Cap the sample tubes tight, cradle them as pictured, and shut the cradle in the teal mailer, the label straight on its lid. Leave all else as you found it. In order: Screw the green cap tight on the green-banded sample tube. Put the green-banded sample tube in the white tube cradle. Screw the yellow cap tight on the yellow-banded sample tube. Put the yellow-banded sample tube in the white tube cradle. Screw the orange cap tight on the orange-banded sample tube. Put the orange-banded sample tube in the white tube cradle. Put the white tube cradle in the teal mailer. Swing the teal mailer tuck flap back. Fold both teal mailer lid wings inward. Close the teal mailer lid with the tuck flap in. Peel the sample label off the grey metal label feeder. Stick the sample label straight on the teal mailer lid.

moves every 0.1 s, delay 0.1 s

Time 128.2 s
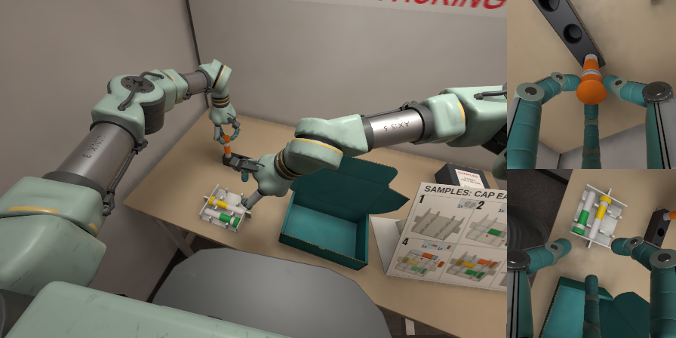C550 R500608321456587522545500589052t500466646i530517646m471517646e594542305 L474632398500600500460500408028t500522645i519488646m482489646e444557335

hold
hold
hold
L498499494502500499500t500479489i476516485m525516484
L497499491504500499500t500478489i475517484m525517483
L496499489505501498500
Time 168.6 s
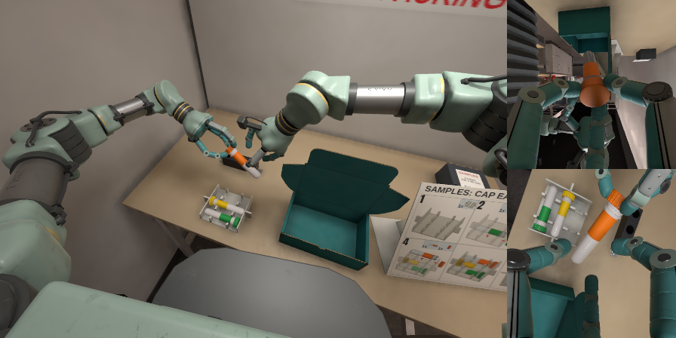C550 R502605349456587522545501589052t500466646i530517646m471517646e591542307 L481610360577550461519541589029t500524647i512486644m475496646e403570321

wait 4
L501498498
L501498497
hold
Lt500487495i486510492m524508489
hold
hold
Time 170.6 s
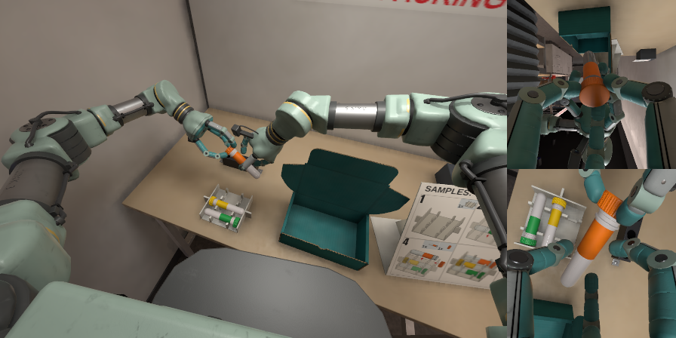C550 R496616354453585524551504586047t500468647i527516646m473515646e585552309 L481610360577550461519541589029t500524647i512486644m475496646e403570321

hold
hold
hold
Rt500508500i493496500m507496500
Rt500502500i499499500m501499500
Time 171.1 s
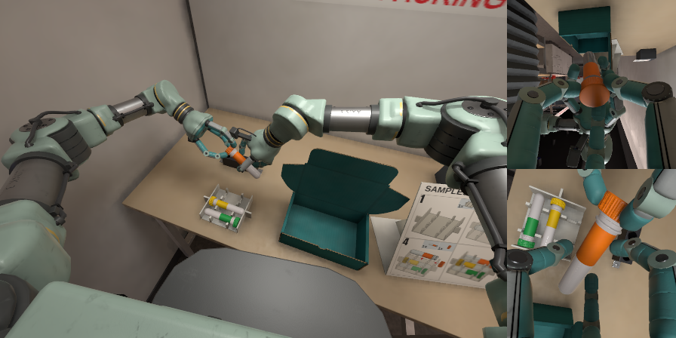C550 R495618354453585524551504586047t500468647i528516646m473515646e585553310 L481610360577550461519541589029t500524647i512486644m475496646e403570321

Rt500505498i494496498m506497498
Rt500505500i496498500m504498500
Rt500504501i497498501m503498501
Rt500498501i498499501m502499501
Rt500501500i499500500m501499500
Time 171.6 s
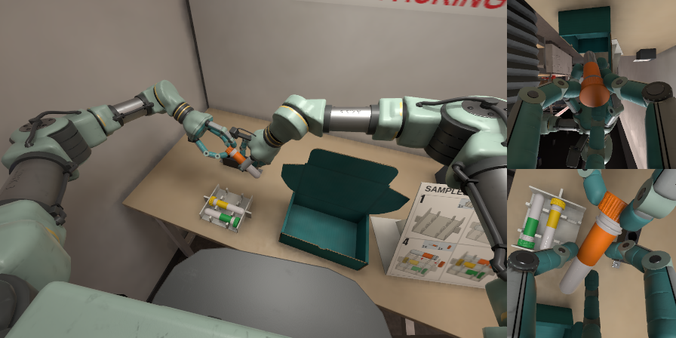C550 R495618354453585524551504586034t500475647i522513646m479513647e585553310 L481610360577550461519541589029t500524647i512486644m475496646e403570321

Rt500506497i494497497m506496497
Rt500511496i490494495m510494495
Rt500512495i488492494m513492493
Ri491493496m510492495
Rt500512496m506492497
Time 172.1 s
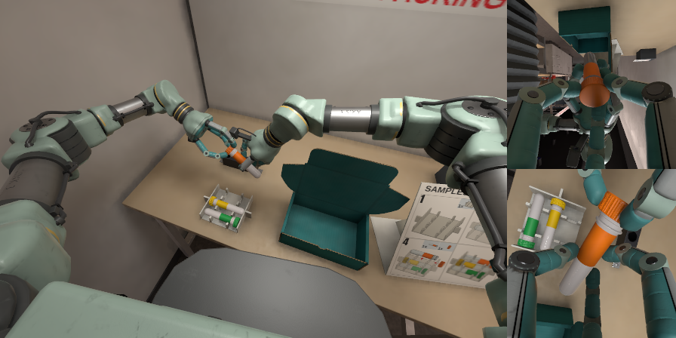C550 R495618354453585524551504586026t500476646i516511644m484512644e585553310 L481610360577550461519541589029t500524647i512486644m475496646e403570321

Rt500511496i493493496m506493497
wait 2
Lt500493498i492505496m513505495
Lt500501500i499500500m501500500
Lt500501500i501499500m499499500
Lt500502500i502499500m498499500
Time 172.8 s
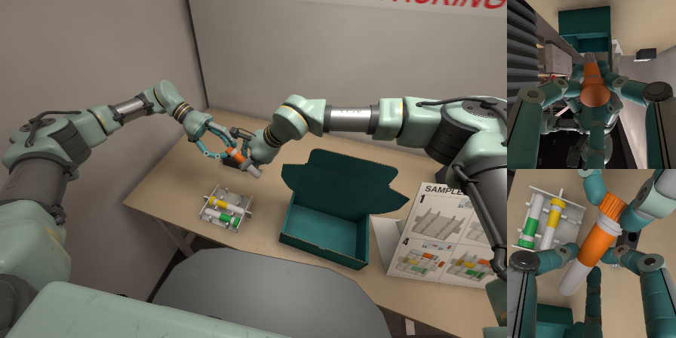C550 R495618354453585524551504586024t500476646i514511644m487511644e585553310 L481610360577550461519541589032t500526647i513486644m473496646e403570321

Lt500503500i503498500m498499500
Lt500508500i510496501m495494500
Li512497502m496491500
Lt500504499i511499501m499491500
Li507500501m501494500
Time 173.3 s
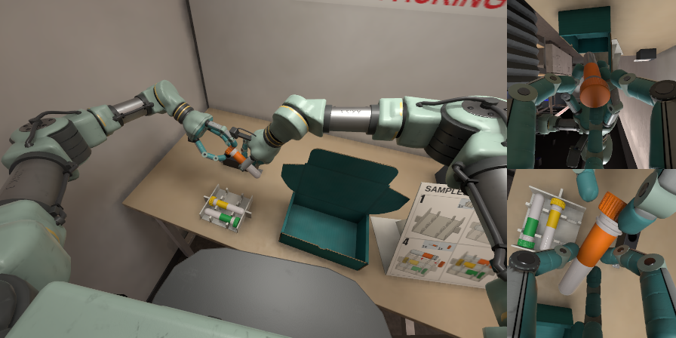C550 R495618354453585524551503586023t500476646i514511644m487511644e585553310 L481610360577550461519541589048t500534647i523482646m469488646e403570321

hold
L499497500i502500501m501498500
L494493502
L485489506500499501500
L474484511499498503500
